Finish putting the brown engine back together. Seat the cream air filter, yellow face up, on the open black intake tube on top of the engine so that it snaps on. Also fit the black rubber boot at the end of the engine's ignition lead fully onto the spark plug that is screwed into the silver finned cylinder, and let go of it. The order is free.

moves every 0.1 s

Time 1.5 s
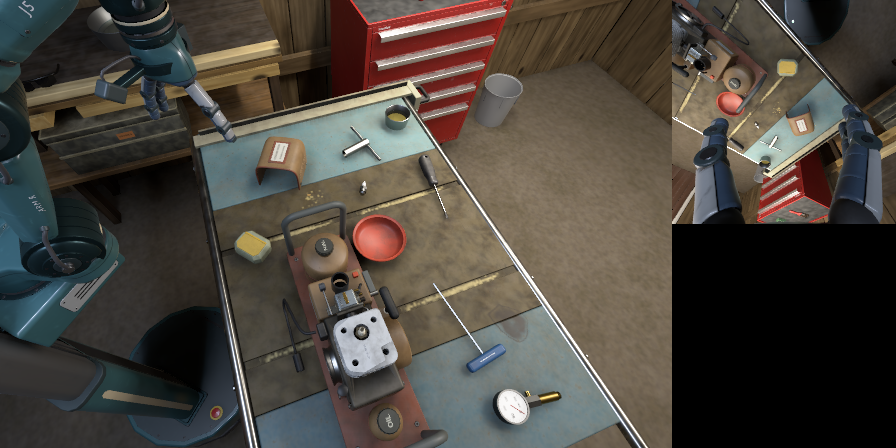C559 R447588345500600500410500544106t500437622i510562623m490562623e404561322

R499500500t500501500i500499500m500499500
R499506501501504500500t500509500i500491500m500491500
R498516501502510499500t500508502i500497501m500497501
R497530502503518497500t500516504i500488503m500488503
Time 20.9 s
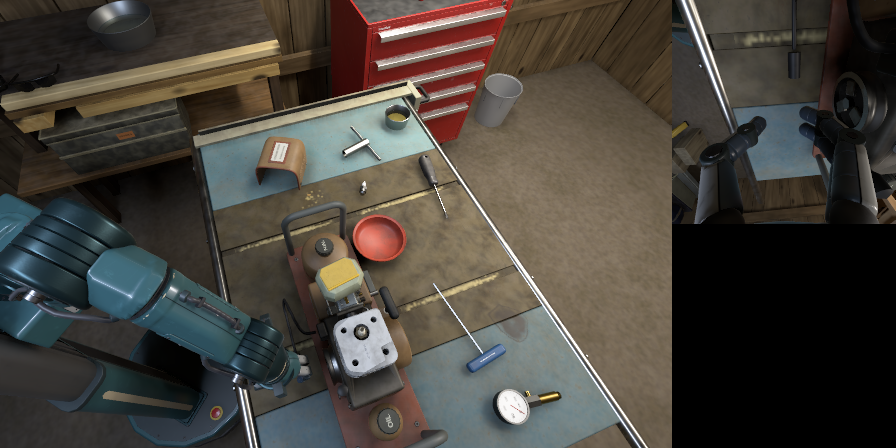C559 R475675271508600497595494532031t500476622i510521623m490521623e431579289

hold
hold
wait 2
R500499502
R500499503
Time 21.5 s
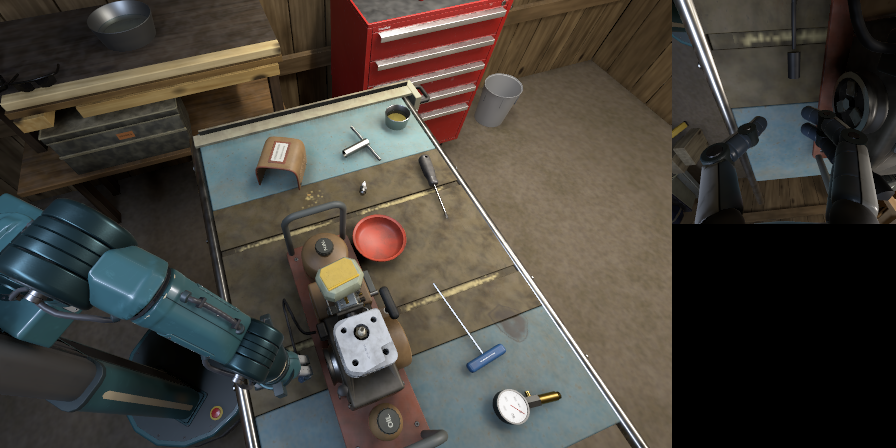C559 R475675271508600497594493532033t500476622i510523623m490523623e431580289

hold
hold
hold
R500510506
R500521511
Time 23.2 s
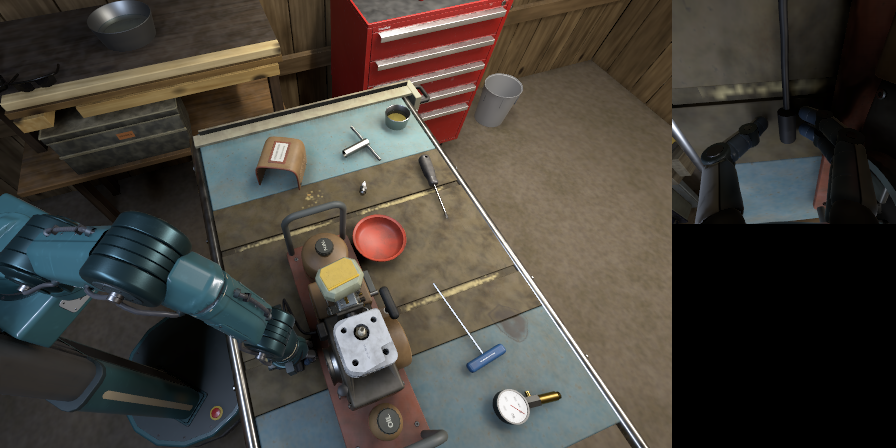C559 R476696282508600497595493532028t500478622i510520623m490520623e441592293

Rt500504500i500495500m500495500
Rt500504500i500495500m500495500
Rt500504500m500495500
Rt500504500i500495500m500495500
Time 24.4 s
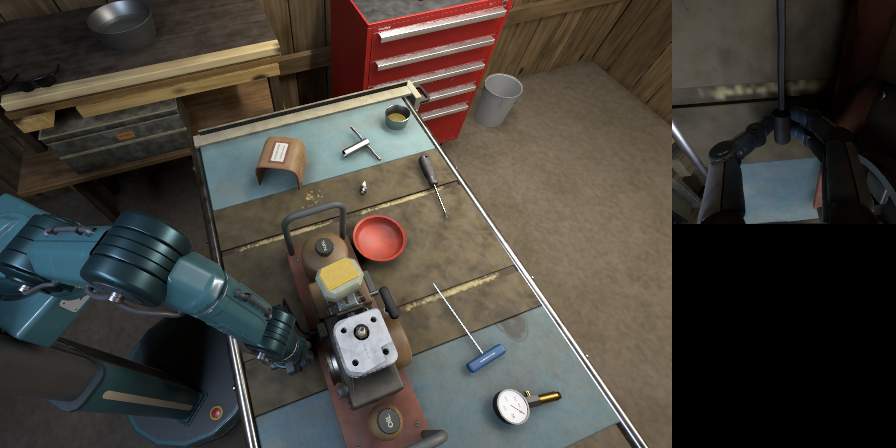C559 R476696282508600498595493532012t500485621i510511623m490510623e441592293

Rt500521490m500484493
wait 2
R499492497
R499483493499500498500
R497480491496501491500
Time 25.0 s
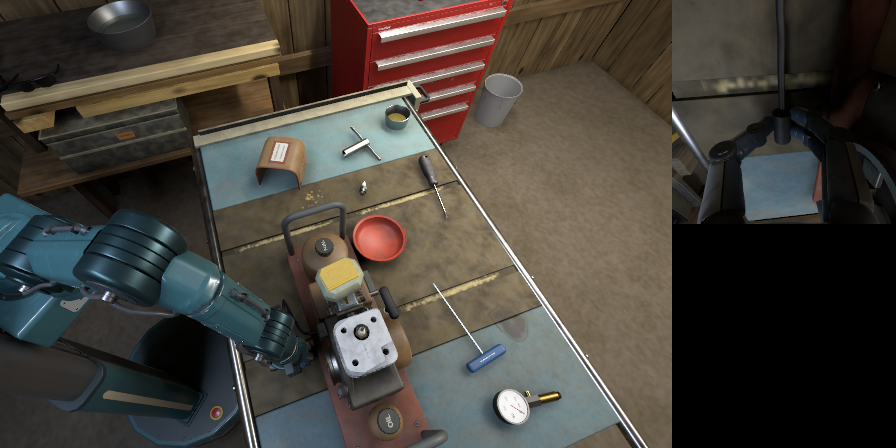C559 R477693280509600497594492532012t500485621i510511623m490510623e439589292

R496481493495503484500
R497481497497504481500
R498481499499505480500e480483490
R498482499502506479500e480488487
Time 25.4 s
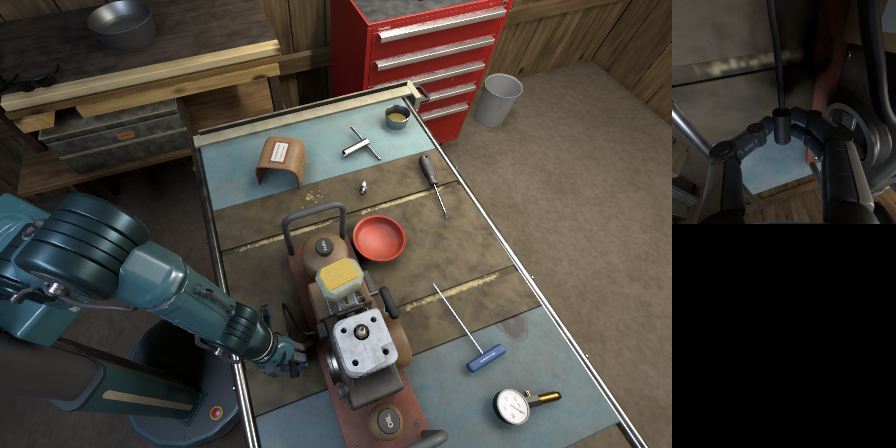C559 R476685278534593490591470528012t500485621i510511623m490510623e432580290

R498483503507506478500e483492487
R498483506510505477500e489495489
R499483509511505476500
R500482509510505476500
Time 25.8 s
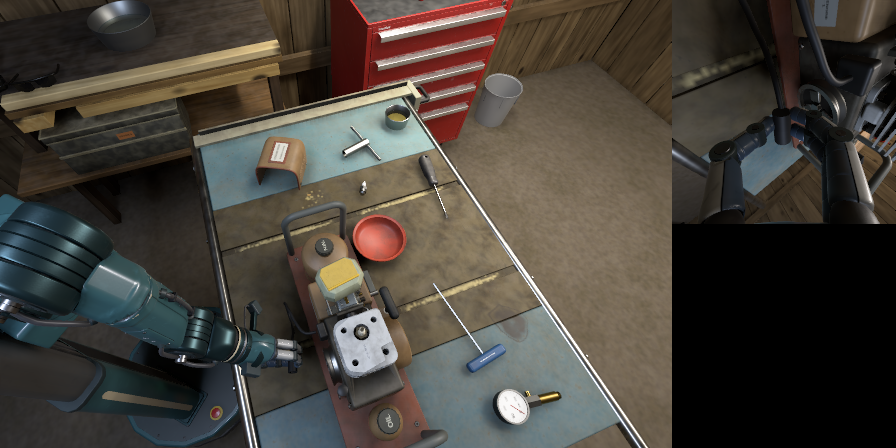C559 R476678280563578496577438514012t500485621i510511623m490510623e427578286

R501481506510506476500
R501480503510506476500
R502479501511505477500
R504476499515503484500
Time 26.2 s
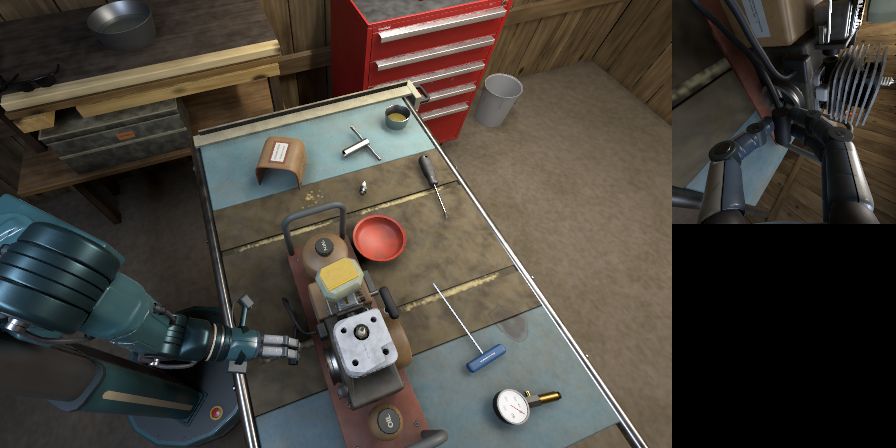C559 R477669281585552500552415498012t500485621i510511623m490510623e428581282

R506471497521500492500
R507466493525497496500
R508466490526496498500i500486494m500483492e475484482
R510468490526496498500e482490485
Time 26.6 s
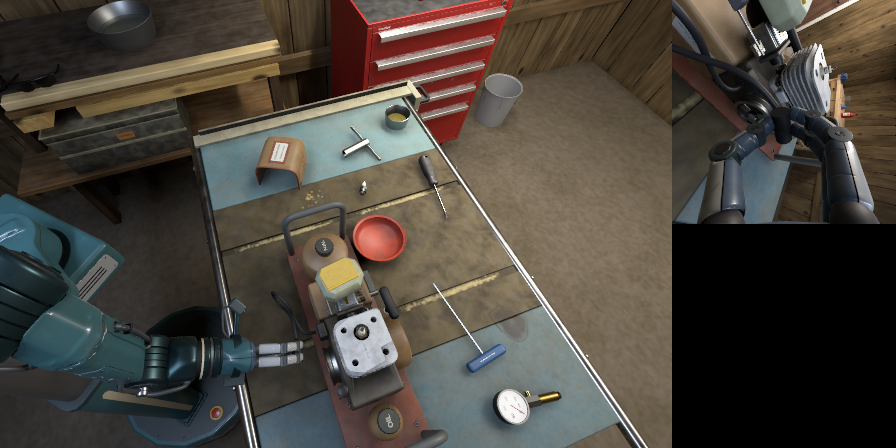C559 R480655279589542518546417469012t500485621i510510622m490511623e418575275

R512471492525496499500e489496488
R514475494524494499500e496502489
R515479497523492500500e503508488
R516484501520488501500e508513488
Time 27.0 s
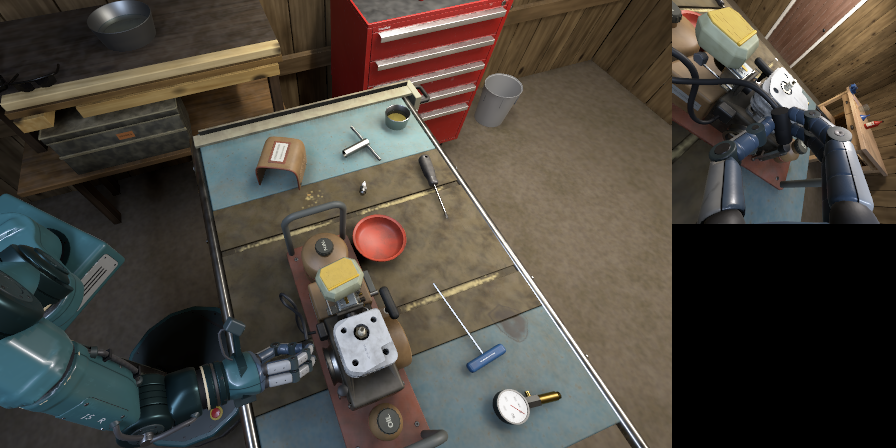C559 R486645276587531539549431446011t500485621i510510622m490511623e416575270

R517488503517485501500e513519488
R518492506516483501500e519526489
R520495508516483502500e523531491
R521497510516483502500e525537493
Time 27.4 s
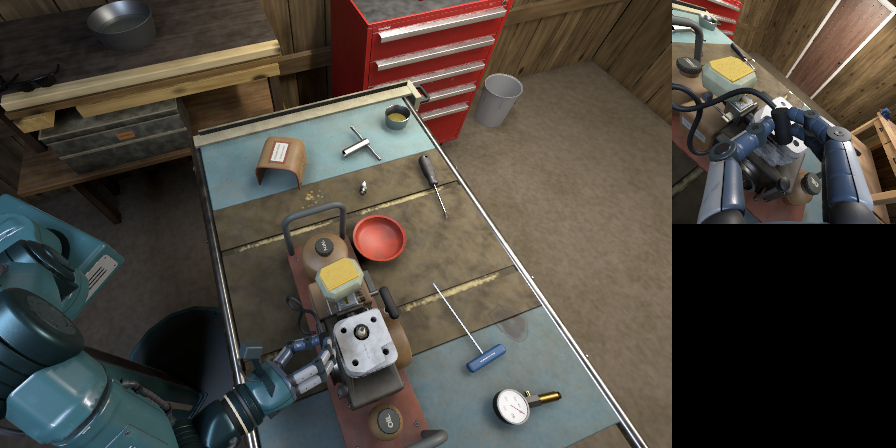C559 R494641278573520565564446445011t500485621i510509622m490511623e423586266

R521498510516484501500
R518498509514486501500
R514497507511489500500i500489495m500482491
R508498506506493500500i500492497m500484493
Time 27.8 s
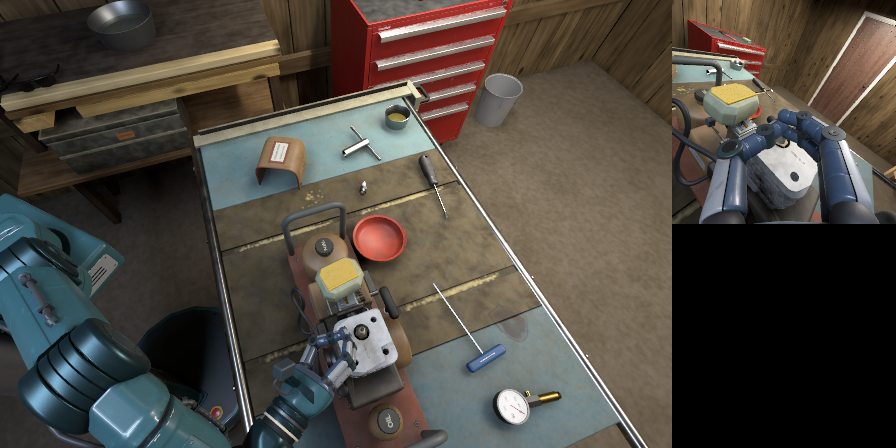C559 R502640282556506582576458451000t500497616i510501619m490501619e432603264

Rt500509496i500492497
Rt500494506i500503504m500504504
Ri500503504m500503504
Rt500496504i500502503m500502503
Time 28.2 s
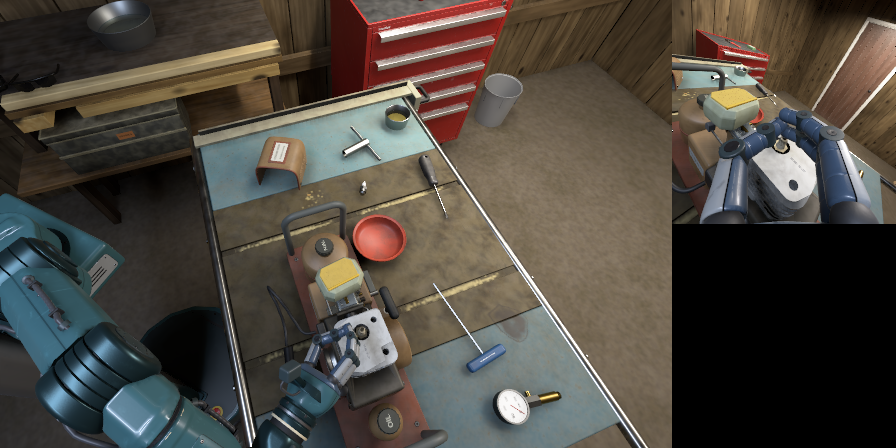C559 R502640283554505584578459452000t500494620i510503622m490503622e432605264

R499500502500500500500t500501502i500500501
Rt500503500
Rt500507496i500494497m500494497
Rt500515492i500487494m500487494
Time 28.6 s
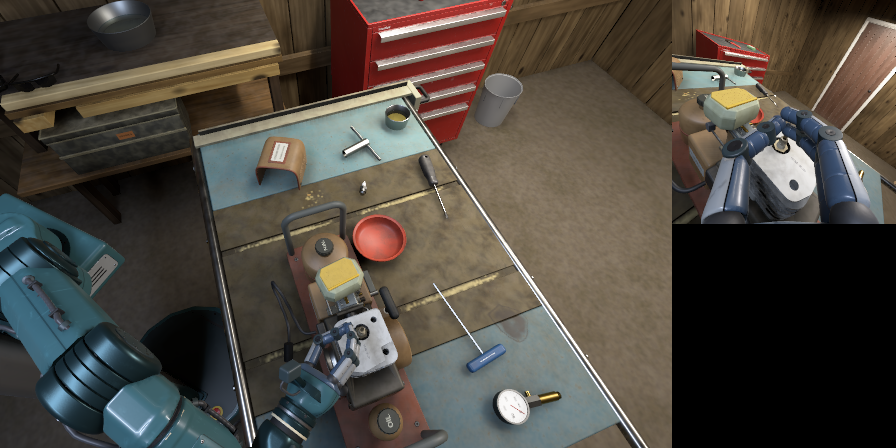C559 R502640283554505584578459452000t500495622i510503623m490503623e432605264

Rt500520488i500483491m500483491
Rt500513493i500489495m500489495
Rt500505498i500495498m500495498
Rt500497501i500501501m500501501
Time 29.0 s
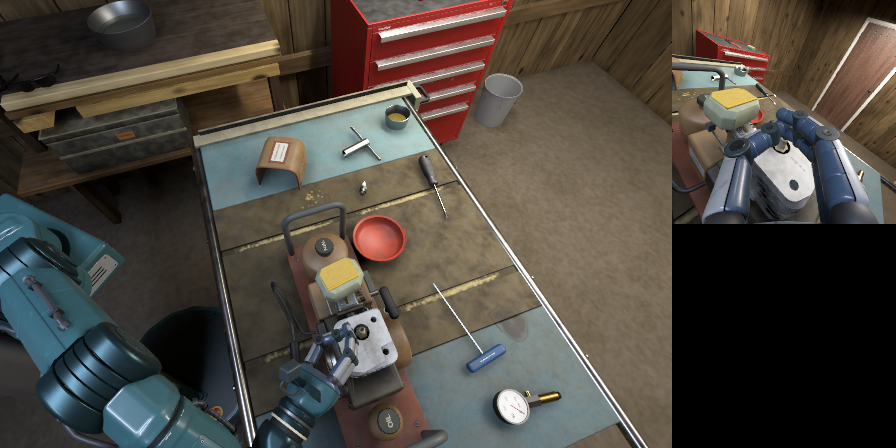C559 R502640283554505584578459452000t500499620i510500622m490500622e432605264

Rm500501500
Ri500501500m500501500
hold
hold
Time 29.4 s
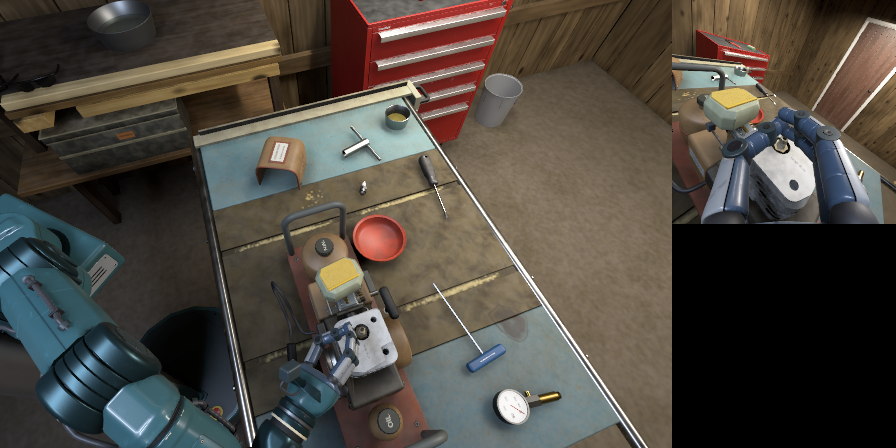C559 R502640283554505584578459452000t500496621i510501622m490501622e432605264

hold
hold
hold
hold
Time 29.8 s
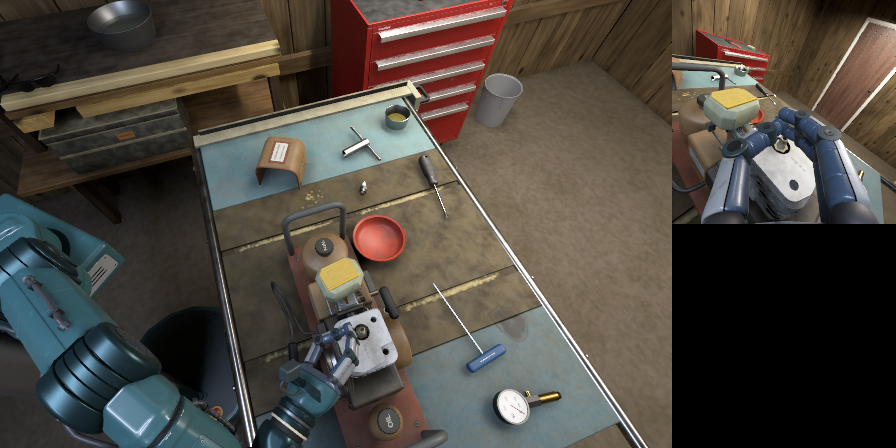C559 R502640283554505584578459452000t500496621i510502622m490501622e432605264

hold
hold
hold
hold
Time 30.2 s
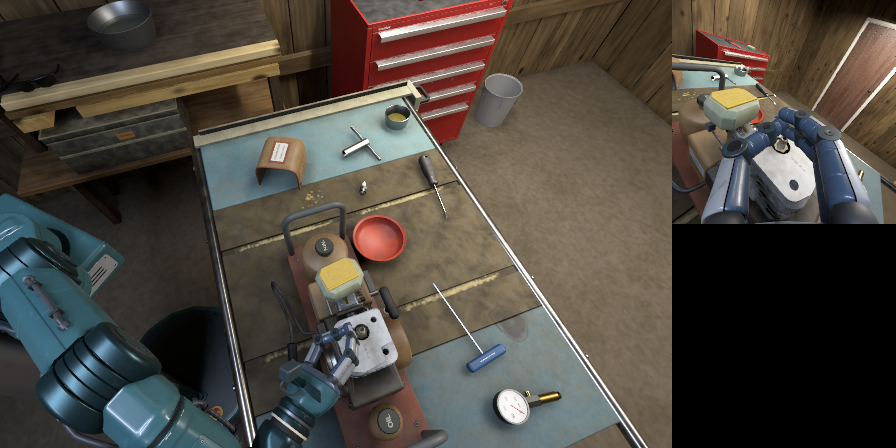C559 R502640283554505584578459452000t500496621i510502622m490501622e432605264

hold
hold
hold
hold
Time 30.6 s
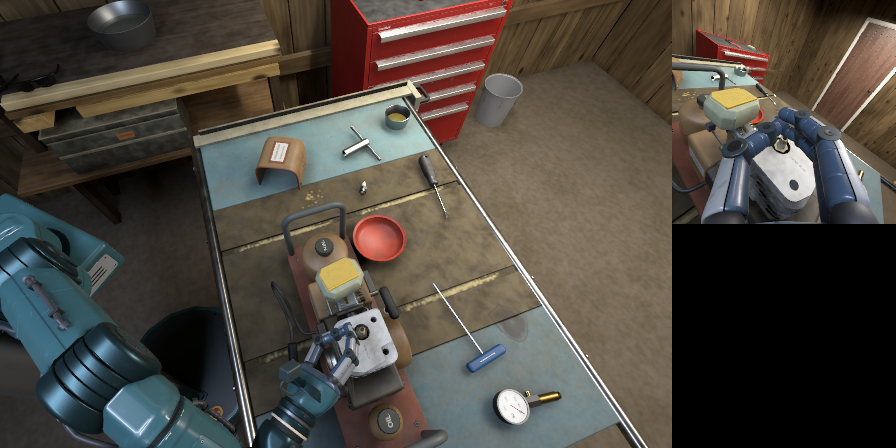C559 R502640283554505584578459452000t500496621i510502622m490501622e432605264

R490501497494503499500
R478502493488507499500t500496501i500505501m500505501e488469500
R466504489483510498500t500486501i500515501m500515501
R460507489479511498500t500480501i500522501m500519501
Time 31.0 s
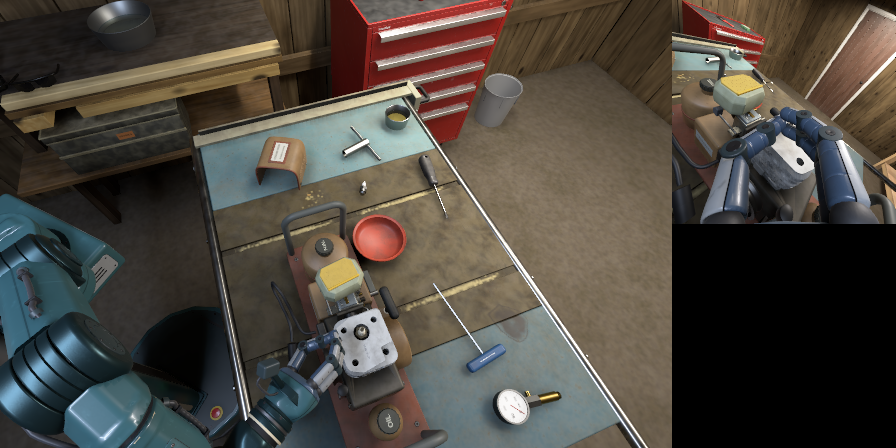C559 R494641279562516577572451452000t500492621i510505623m490505623e427593264

R459512490477512498500t500482500i500519500m500520500
R462517494476512498500t500489500m500513500
R467524499477512498500
R471530504478511498500
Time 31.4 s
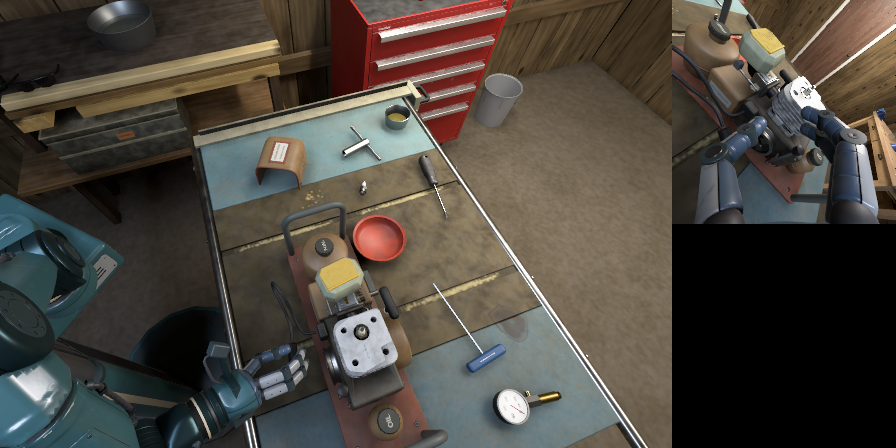C559 R478649275576536555561433458034t500475622i510523623m490523623e416579267

R474535509478511498500
R476537511479511499500
R480533511482509499500
R485525509486507500500t500501500
